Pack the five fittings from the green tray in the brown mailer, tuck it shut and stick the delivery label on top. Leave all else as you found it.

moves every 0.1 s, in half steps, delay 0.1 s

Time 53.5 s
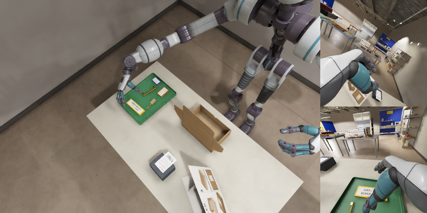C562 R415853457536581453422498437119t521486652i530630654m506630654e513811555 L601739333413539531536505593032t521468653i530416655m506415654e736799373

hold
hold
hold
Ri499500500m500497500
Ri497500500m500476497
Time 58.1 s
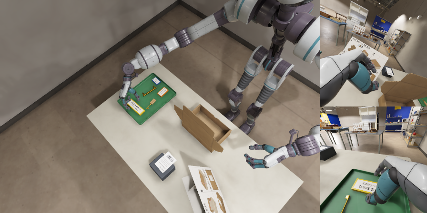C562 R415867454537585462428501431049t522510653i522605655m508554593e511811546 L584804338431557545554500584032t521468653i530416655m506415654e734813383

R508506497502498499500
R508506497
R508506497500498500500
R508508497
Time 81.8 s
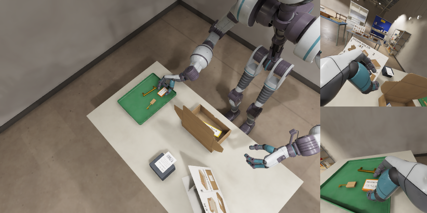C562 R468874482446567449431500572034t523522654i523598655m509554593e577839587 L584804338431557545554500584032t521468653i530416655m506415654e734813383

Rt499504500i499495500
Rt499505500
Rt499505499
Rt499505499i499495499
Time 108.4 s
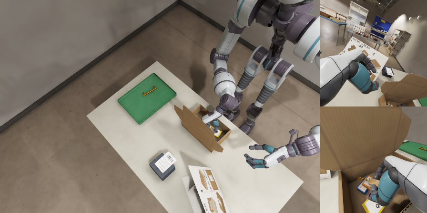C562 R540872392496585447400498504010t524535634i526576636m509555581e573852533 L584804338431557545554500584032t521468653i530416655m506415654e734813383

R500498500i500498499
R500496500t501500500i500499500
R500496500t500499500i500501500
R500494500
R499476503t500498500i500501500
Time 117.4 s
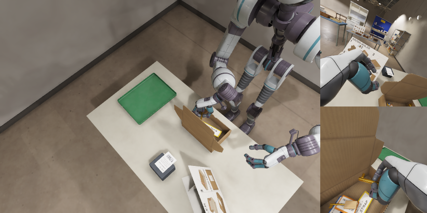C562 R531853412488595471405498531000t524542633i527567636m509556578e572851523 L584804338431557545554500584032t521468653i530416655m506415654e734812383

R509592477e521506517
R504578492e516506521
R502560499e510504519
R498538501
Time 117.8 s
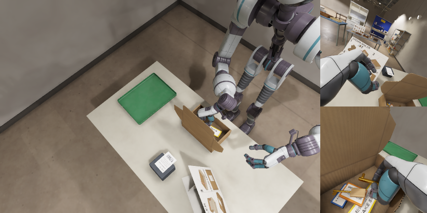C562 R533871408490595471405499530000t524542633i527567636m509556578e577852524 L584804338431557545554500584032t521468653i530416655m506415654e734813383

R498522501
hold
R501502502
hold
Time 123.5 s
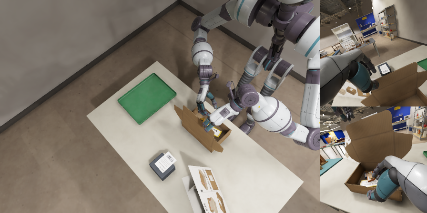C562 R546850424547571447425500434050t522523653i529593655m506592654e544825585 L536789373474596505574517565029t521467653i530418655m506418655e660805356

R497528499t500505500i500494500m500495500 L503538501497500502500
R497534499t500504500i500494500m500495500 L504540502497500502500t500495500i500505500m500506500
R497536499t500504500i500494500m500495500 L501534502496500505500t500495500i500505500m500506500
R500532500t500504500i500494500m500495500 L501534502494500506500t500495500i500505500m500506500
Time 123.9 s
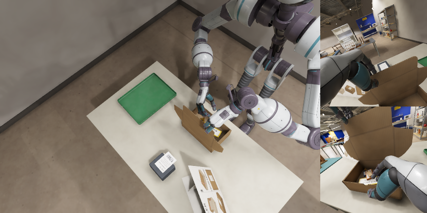C562 R545856424547571447425500434037t522529653i529586655m506586654e546826585 L537796374473596503574518565018t522461653i530423655m506424655e665809358

R500526500t499504500i501494500m500495500 L503530501493500507500t500495500i500505500m500506500
R500518500t499505500i501494500m500495500 L504522502492500510500t500495500i500506500m500506500
Rt500505500i500494500m500495500 L505516504488500515500t500495500i500506500m500506500
R500502500t500505500i500494500m500495500 L506510506484500520500t500495500i500506500m500505499
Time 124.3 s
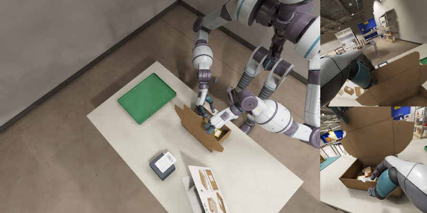C562 R545862424547571447425500433025t521533653i530578655m506580654e547827585 L537802374468595499572526564005t522455653i530429655m506431655e671813361

Rt500505500i500494500m500495500 L507508507479500523500t500499500m500502499e551522519
Rt500505500i500494500m500495500 L512508511472500530500t501490496i500507497m500504497e566530531
Rt500505500i500494500m500495500 L516510513466500539500t502479491i499514493m500508496e581542550
Rt500505500i500494500m500495500 L518514517462500544500t503470487i499519491m501510495e589552569
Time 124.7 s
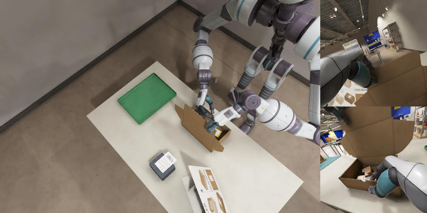C562 R545862424547571447425500434013t521539653i530571655m506574655e547827585 L538803375452586485566547558000t522453654i530432655m506434655e682818366

R500500500t500505500i500495500m500495500 L518514517460500545500t503472488e584558583
Rt500505500i500498499m500495500 L518514517461500543500e575560595
Rt500505500m500495500 L514516514464500540500e561562606
Rt500506500m500499500 L512516511468500538500e546560613
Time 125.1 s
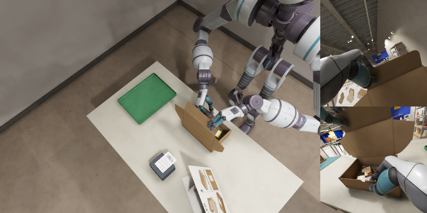C562 R545862424547571447425500434002t522545654i530567656m506568655e547827585 L541805377429561465547578542000t522452653i529433654m506435654e699829381

Rt500508497i499491497m500497498 L509516511473500532500e531560619
Rt502518493i499484495m500494496 L508514509476500525500e516562629
Rt503527488i499478491m500489494 L509516506479500523500e508550614
Rt503528488i499479491 L509520506479500523500e510524563
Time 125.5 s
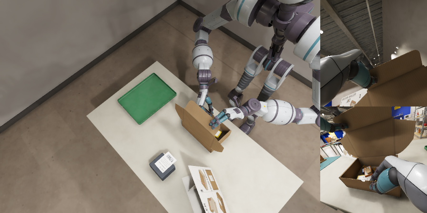C562 R545862424547571447425500434000t522548653i530566655m506567655e547827585 L543807379418537456528593525000t522452653i529433654m506435654e706840404

R500500500i497479491 L512524507481502525500e514496503
Rt502529488 L513528508484506523500t501483494i500511495m500506497e518480466
L512530507490510514500t500498499i500502499m500501499
L509532503499512506500t500501500i500500499m500501500
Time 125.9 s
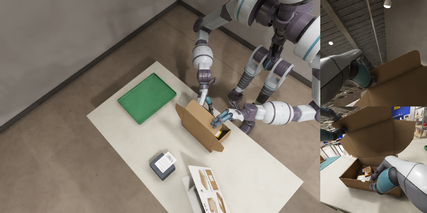C562 R545862424547571447425500434000t521548653i529565655m505566654e547827585 L545810381413517454513598512000t522451652i529432654m506434655e710841409

L510534501504516499500t500503501i500501500m500501500
L508536502509518496500i500501499m500501499
L506534498511520495500t500503500
L505534497511520495500t500505500i500498499m501501498
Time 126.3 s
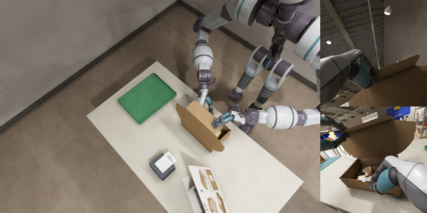C562 R545862423547571447425500434000t520548653i528565655m505566654e547827585 L548816383408517464513598512004t522452653i529429655m506428656e715835400

L501534494510520493500t500508500i500493500m501495498
L498538494512520492500t500513501i500488500m500493498
L497536495513518494500t500513500i500488500m500493496
L498526497514518493500m499499495
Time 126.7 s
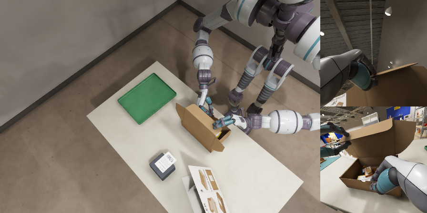C562 R545862423547571447425500434000t520548653i528565655m505566654e547827585 L549822383405521478518597516023t522461653i529422654m507413658e718827390

L505506497517518489500t500504500i501496500m500507494
Rt502518494i501487495m501495498 L514486493523518485500i501499500m500513495
Rt500503499i500498499m500499499 L526470488531522482500m500514495
Rt500499500i500501500m500501500 L533460481539526479500m499514497
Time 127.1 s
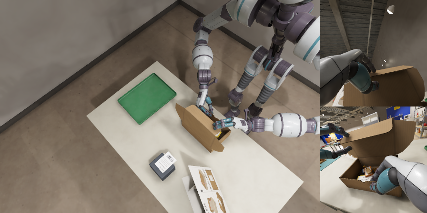C562 R545862424547570447425500434000t520548653i528565655m505566654e547827585 L550823384405529493527593524039t522470653i530414654m506406653e721820382

L537458469542524477500m499512498
R498500501t500499500i499500500m500501500 L537462461541520478500m499510499
R500494500i500501500 L530472466531514482500
R500490500t500497499i499504499m500504499 L520482472523510487500m500502501e522452478
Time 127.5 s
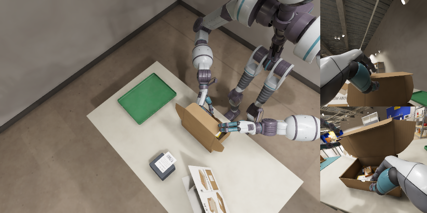C562 R545862424547571447425500434001t521545654i528567655m505567654e547827585 L558816379411541520546578543033t522469653i530415654m506419651e730803371

R500488500t500493499i501510499m500508500 L513484477519508490500m500496503e519508518
R500488500t500490500i501514500m501510501 L517488475518506488500m500494503e521544551
R501486502t500489500i502512500m501511501 L523492473518504488500i500501500m500495502e521520532
R497474502t501491500i502509500m501509500 L523488463521502488500t500499500i500502500e519444471
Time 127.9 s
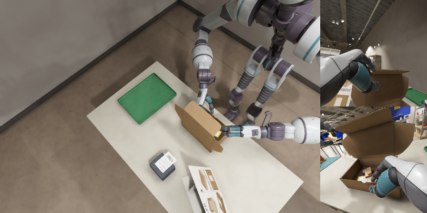C562 R545860424547571447425500434016t521539653i528576655m505575654e547827585 L562813374417546533556565551033t522469653i530414654m505418653e734802373

R492470503t501496500i501504500 L522496454522500486500e515402440
R489468502499500498500m500503500 L522498450521498484500e514402445
R483468507 L518502452521496484500e508410454
R474476512499502498500 L515508457516494485500e500416457
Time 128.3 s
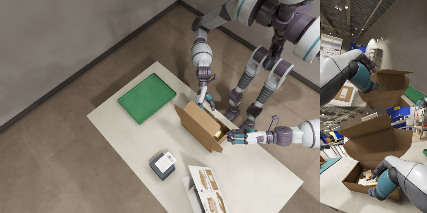C562 R544853424547571447425500434032t521532653i529584655m506584654e544825586 L567811366422548541562551560032t522469653i530416654m505416654e738787365

R467482515499502498500 L511516459514492486500
R464484514497502499500 L509516456513492484500
R461482514497502499500 L508516454513492484500
R466486513496502498500 L507518457512494485500
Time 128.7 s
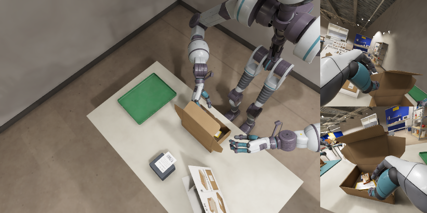C562 R537848427546570445424499435032t521532653i529584655m506584654e540820589 L570814357426551543564536568032t522468653i530416654m505416654e737771357

R467490515 L502522470511496488500
R468492514499502498500 L495524482509500489500
R468492514499502498500 L492524484508500490500
R470494513497502499500 L489524483509500489500
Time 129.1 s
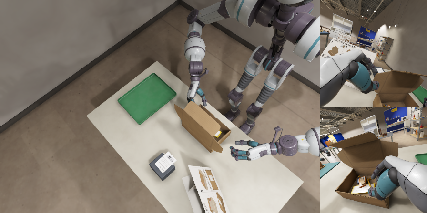C562 R530846430547568443423499436032t521532653i529584655m506584654e536815592 L570818350429554546565524573032t522468653i530416654m505416654e733762352

R469492511497502499500 L489524483509500489500
R469492511498502497500 L491524482509502489500
R466492513 L491526482509502489500
R447488518496502498500e472454519 L488526486508502490500
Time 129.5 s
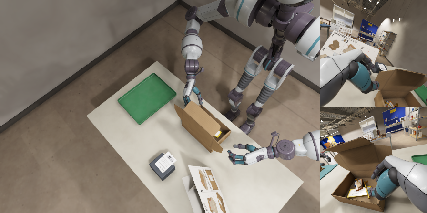C562 R523844432547567442422499437032t521532653i529584655m506584654e533810595 L568823347433555550566513574032t522468653i530416654m505416654e727758347

R426482522494504499500e461438521 L485526488507504488500
R409478526493504497500e456428520 L484524491507504488500
R397478522494502494500e453426512
R388474512492502496500e450434497 L499506498
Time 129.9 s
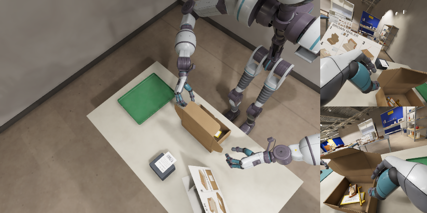C562 R509840437546564438421498438032t521532653i529584655m506584654e526798599 L565828344439557555569504573032t522468653i530416654m505416654e719753343

R394470489492504496500
R412476469494504494500
R440480463495502496500
R464490471
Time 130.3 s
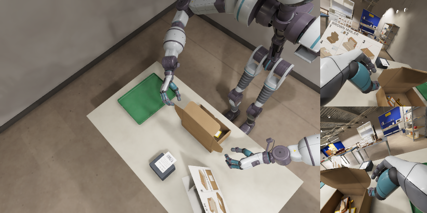C562 R487834435548558434420498440032t521532653i529584655m506584654e517790595 L565829344439557555569503572032t522468653i530416654m505416654e718752342

R486496486
hold
hold
hold
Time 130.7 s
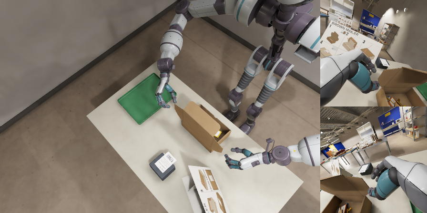C562 R482832431548557434420498440032t521532653i529584655m506584654e515792590 L565829344439557555569503572032t522468653i530416654m505416654e718752342

R502500496 L493502500502500499500
R506498491499502498500 L482502502503500498500
R517498482501502497500 L470500513503502498500
R526498473501502497500t500502500i500498500m500498500 L462502523t499498500m500501500
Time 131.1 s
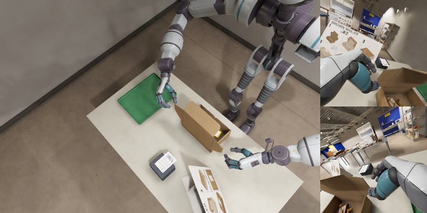C562 R483832430548557433419498441032t521532653i529584655m506584654e515793590 L563829344440557556569502573032t522468653i530416654m505416654e716751341

R528498470502504499500t500505500i500494500m500495500 L464502529502498499500t499495500i500504500m500504500
R529500471500506500500t500505500m500495500 L470502532502494499500t500495500e472498490
R527500475500508500500t500504500i500494500m500495500 L477500527500490500500t500495500m500504500e482504495
R523500480500510500500t500504500i500494500m500495500 L483500525500488500500t500495500i500504500m500504500e489510498
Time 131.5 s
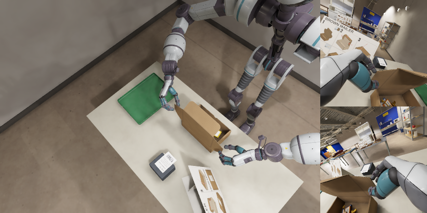C562 R489832424546557432418499443024t522536653i529579655m506580655e517799586 L556829350440557556568500573025t521465653i530419654m505419654e709750339

R519496482500512500500t500504500i500494500m500495500 L486496522498488501500t500496500m500504500e493512500
R519502485500514500500t500504500i501494500m500495500e532546486 L487502520500488500500t500496500i500504500m500504500e494516502
R514500488500518500500t500504500i501494500m500495500 L491500516500484500500t500496500i500504500m500504500e501522504
R510498493500520500500t500504500i500494500m500495500 L496500512500478500500t500495500i500504500m500505500e506528506
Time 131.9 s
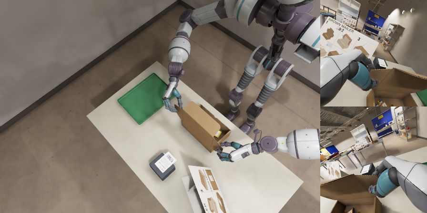C562 R493832420540557428413499450013t522540653i530573655m506574655e523808583 L552830354435557550561500579016t522459653i530423654m505423654e707753338

R511500498500524500500t500504500i500494500m500495500 L501502509500474500500t500495500i500504500m500499500e506528506
R510500501500530500500t499504500i500495500m500494500 L504500509500470500500t500495500i500504500
R512498504498538501500t499504500m500499499 L505496511500464500500t500495500i500504500
R518500505500544500500t501509497i499493497m500496498e615598453 L508502516500456500500t500495500i500504500
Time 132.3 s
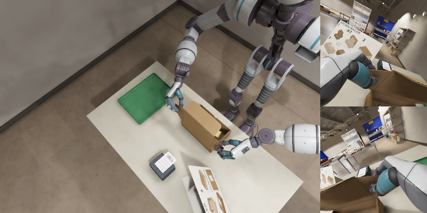C562 R494832419527557422406500467003t521544653i530566655m506569655e535822580 L552829356427557538546500589008t522454653i530428654m505424654e707758340

R522500505500552500500t503520493i499487494m501492496e608586445 L509502521500450500500i500505500
R524500503500556500500t505528488i499482491m501488494e613582428 L507500524499444503500t500500499i499500500e454570507
R524500503500558500500t505527489i499484492e629584405 L503500527498442501500t501490496i499506497m501505498e444604518
R524498501500558500500t505527489i498483493m501486494e635576389 L503502529500442500500t503479491i499513494m501509496e439626531
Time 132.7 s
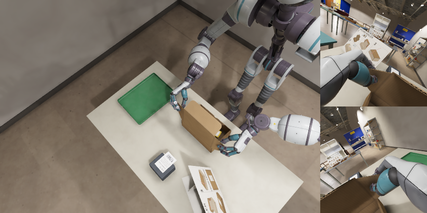C562 R497832421498556417400500502000t520546653i531562654m506570655e558840569 L554829358418557510512500599005t521451654i530431655m505421655e702767340

R527498497500554500500e622556391 L502502528500448500500t504471487i500518492m501512495e437626539
R528498496500544500500e597538407 L503502527498456501500t504472488i500516493e442614546
R526500495500526500500e551518447 L499502524498472501500e459582536
R523502495e511504483 L495502522t504474489e479552526
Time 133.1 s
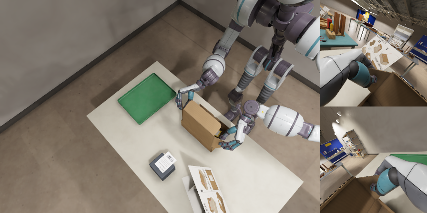C562 R501832421468556423408500538000t519546653i527562654m506568655e583853549 L555829363421558481476500597000t521449652i531433654m506423654e690791348

R521500491500498500500e494498502 L493498522498500501500e495530518
R522502490502492499500t505521492i502485493m500493496 L493500522501506502500t503481493i498513495m500506498e502520513
R523502487502490499500t501507498i501495498m500499499 L492500520501508502500t500494498i499505498m500501500
R523502485500490500500t499500500i500499500m500502501 L492500520498510501500t499501500i500501500m500497501
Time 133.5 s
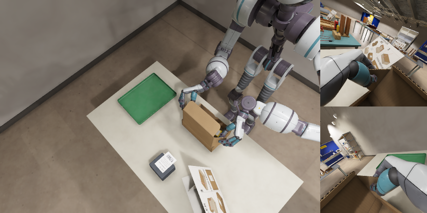C562 R505832421466556424409500541000t520546653i527563655m506565654e584853548 L555830367421558478473500596000t522447652i530431654m506427653e689799352

R522502486500490500500t499499500i499499500m500503502 L491500523498510501500t499501500i501501500m500496501
R521502488502488499500i499498499m500503501 L493502522500510500500t499501500i501502499m500496501
R522504490502488499500t499499499i500498498m500503500 L493502522500510500500t500501500i500502499m500497501
R523504487500488500500t499498499i500500499m500504500 L492500520500510500500t500502499i500501498m500496500
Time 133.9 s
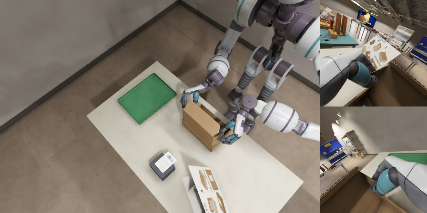C562 R508831419470556423407500536004t520544653i526570656m506567655e583853549 L554829371420557483479500598005t522450653i531427655m506424654e689799352

R526504485500488500500t500494500i501501497m500507500 L492500520501510502500t499509499i500497498m500493500
R525504483502488499500t501489500i502505496m500509500e489496509 L490500521501510502500t499516499i500493498m500490500
R522504483502488499500t501486500i503510497m500512499e485496510 L487500520498512501500t499520500i499492499m500490501
R517502486500486500500t501487500i503508496m500510500 L489498517498514501500t500514500i499494499m500494500
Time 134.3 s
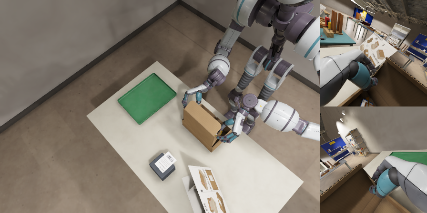C562 R513832418475556421405500530019t520538653i526580655m506575655e583852551 L553830375419558487484499599021t521459652i531419654m506416654e689800352

R510502501500478500500t501495500i504504497m500506500 L503500505500520500500t500504501m500499501
R498500516500470500500i504500497m500504500 L517500493500528500500t500502501i499498499m500496500
R488500529500464500500t500498500i504500499m500505500 L527500482501536502500t500502501i499498500m500497500e586424477
R481500537500458500500t500499500i503499500 L533500473501542502500m500498500e597408479
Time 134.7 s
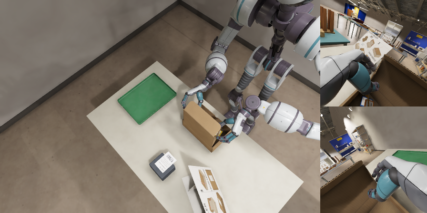C562 R514832418486557419401500517040t521528653i530592652m506585655e576849559 L553830376418558498498500600041t521471653i530409654m506411655e696795350

R473502539500452500500i502498501e400422614 L536500464500546500500i500501501m500501500e601400486
R466502539500450500500i500496501e411414605 L537500459500550500500m500502500e594400493
R463502539500448500500i499497502e408406592 L535500455502552499500i501503500m500502500
R460500534500448500500i497498502e396394578 L528498452502552499500
